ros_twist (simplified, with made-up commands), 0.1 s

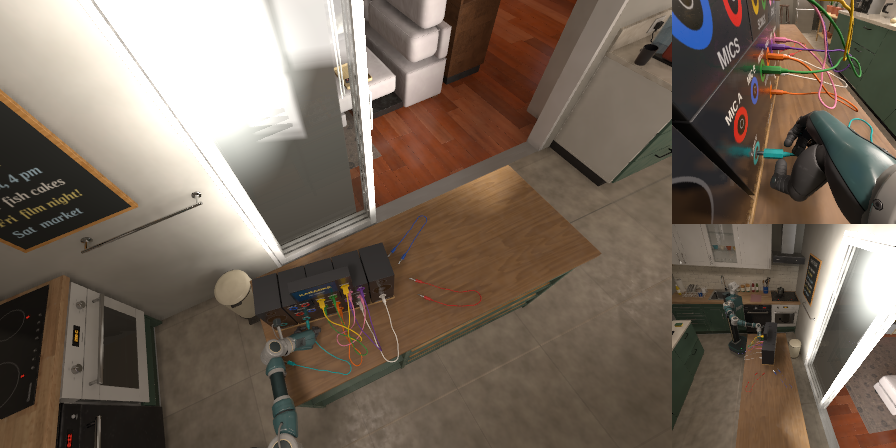R 766 -235 901, 54 14 -83, 22 -98 -2, 11, tips 18 29 107, 17 65 108, 6 44 78, -10 40 66, -21 39 59. Base. Camera 530 -597 2213, 49 23 -84, 22 -97 -14

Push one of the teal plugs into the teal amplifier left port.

twist: {linear: {x: 0.000, y: 0.000, z: 0.000}, angular: {x: 0.00, y: 0.00, z: 0.00}}
gripper: {position: 0.011}
thumb: {thumb_x: 0.000, thumb_y: 0.000, thumb_z: 0.000}
index: {index_x: 0.000, index_y: 0.000, index_z: 0.000}
middle: {middle_x: 0.000, middle_y: 0.000, middle_z: 0.000}
ring: {ring_x: 0.000, ring_y: 0.000, ring_z: 0.000}
little: {little_x: 0.000, little_y: 0.000, little_z: 0.000}
cmd_vel: {linear: {x: 0.000, y: 0.000}, angular: {z: 0.00}}
